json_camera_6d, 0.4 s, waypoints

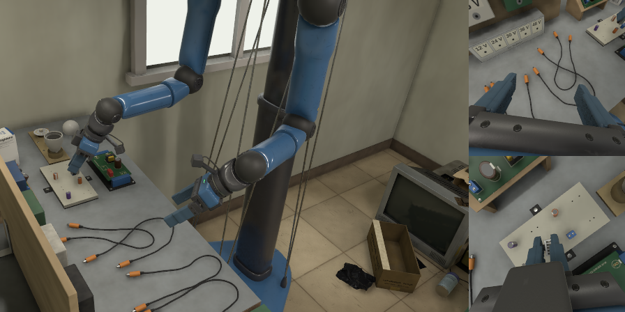R -490 32 1381, -58 73 37, -18 -55 82, 14. L -148 132 1122, -83 48 27, 6 -42 91, 94. Base. Camera 901, 11 -84 -54
{"right": {"position": [-0.490, 0.032, 1.381], "rotation": [-0.794, -0.412, -0.448, -0.175, -0.551, 0.816], "gripper": 0.014}, "left": {"position": [-0.148, 0.132, 1.122], "rotation": [-0.550, -0.771, -0.322, 0.058, -0.419, 0.906], "gripper": 0.094}, "base": [0.000, 0.000, 0.000]}

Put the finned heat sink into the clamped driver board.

{"right": {"position": [-0.472, 0.025, 1.395], "rotation": [-0.585, -0.161, -0.795, -0.665, -0.465, 0.584], "gripper": 0.010}, "left": {"position": [-0.148, 0.132, 1.122], "rotation": [-0.550, -0.771, -0.321, 0.057, -0.419, 0.906], "gripper": 0.094}, "base": [0.000, 0.000, 0.000]}
